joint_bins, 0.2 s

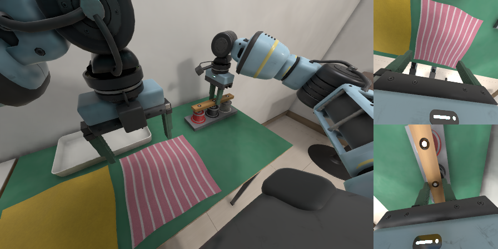R joints 133 56 -82 82 92 -102 -62, 584 -399 858, 0 1 -100, 100 -1 0, 31. L joints 149 6 -84 93 -68 96 -90, 429 -50 938, 0 0 -100, 0 -100 0, 110. Torso joints 238. Base. Camera 236 -43 1144, 64 -39 -67, -52 -85 0

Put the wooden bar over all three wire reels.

123 129 128 130 126 132 128 0 128 128 128 128 128 128 128 255 128 128 128 128
